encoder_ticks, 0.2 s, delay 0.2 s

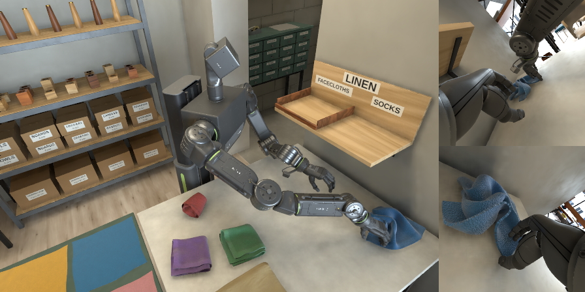R joints 63 11 -67 43 42 -41 26, 720 -86 15, 10 2 -100, 97 21 10, 41, tips 13 12 104, 18 66 105, 4 66 105, -11 66 102, -23 68 92. L joints 22 9 -47 116 -22 -76 44, 519 -7 114, 46 -4 -89, -88 9 -46, 38, tips 12 -14 105, 18 -65 105, 3 -65 105, -11 -66 102, -23 -67 92. Torso joints 669. Base. Camera 542 -847 907, -41 70 -58, 89 46 -8
2762,2170,1283,2540,2525,1576,2347,41,13,12,104,18,66,105,4,66,105,-11,66,102,-23,68,92,2302,2149,1510,3363,1803,1178,2544,38,12,-14,105,18,-65,105,3,-65,105,-11,-66,102,-23,-67,92,669,0,0,2048

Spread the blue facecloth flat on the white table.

2757,2171,1281,2542,2514,1585,2356,24,14,26,102,17,59,104,4,62,104,-11,60,102,-23,62,92,2302,2148,1510,3362,1804,1178,2544,38,12,-13,105,18,-65,105,3,-65,105,-11,-66,102,-23,-67,92,669,0,0,2048
